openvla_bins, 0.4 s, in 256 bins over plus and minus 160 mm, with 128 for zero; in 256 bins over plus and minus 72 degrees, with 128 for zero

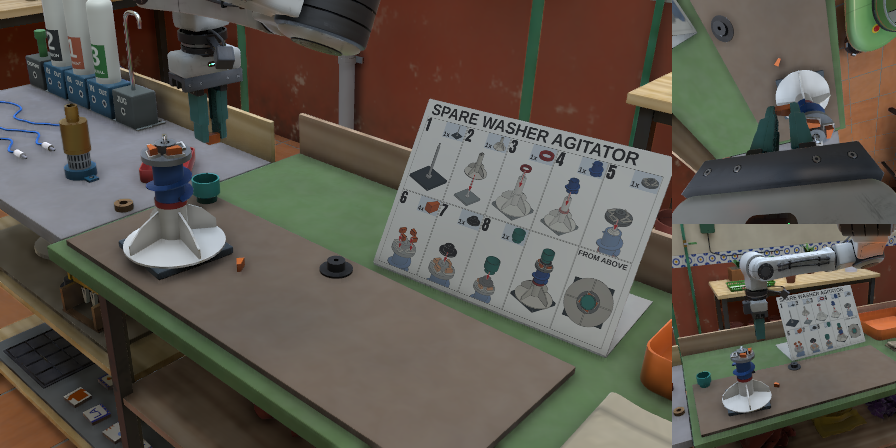R -189 -140 1156, 0 89 45, -79 28 -55, 19. Base. Camera 635, 1 -89 -46

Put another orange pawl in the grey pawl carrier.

66 106 152 128 126 127 0 128 128 128
